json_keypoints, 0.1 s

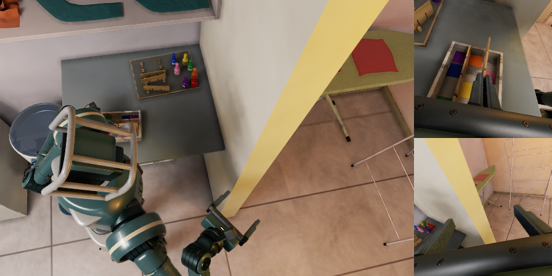R 353 -315 485, 91 24 -33, 24 -97 -5, 110. L 168 356 87, 70 -35 -62, -45 -90 0, 3. Base. Camera 105 -404 1433, 27 32 -91, 85 -53 6
{"right": {"points": [243.4, -344.3, 524.8, 337.3, -252.3, 488.1, 368.3, -378.3, 481.6]}, "left": {"points": [83.1, 397.8, 161.1, 162.5, 345.5, 87.1, 172.8, 366.1, 87.1]}, "base": [0.0, 0.0, 0.000]}

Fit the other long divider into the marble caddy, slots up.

{"right": {"points": [243.6, -344.4, 524.7, 337.5, -252.4, 488.1, 368.5, -378.4, 481.5]}, "left": {"points": [83.1, 397.8, 159.6, 163.1, 346.6, 85.5, 172.1, 364.7, 85.5]}}
